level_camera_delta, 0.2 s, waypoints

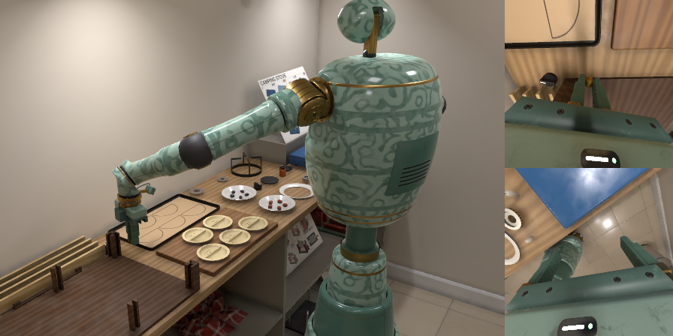R 430 725 2040, 0 100 0, 80 0 59, 110. L -359 780 1388, -1 100 1, 67 1 -74, 14. Base. Camera 1706, 0 37 93, 100 0 0

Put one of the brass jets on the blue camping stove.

R500500500 L501441499500498499493 B500500500
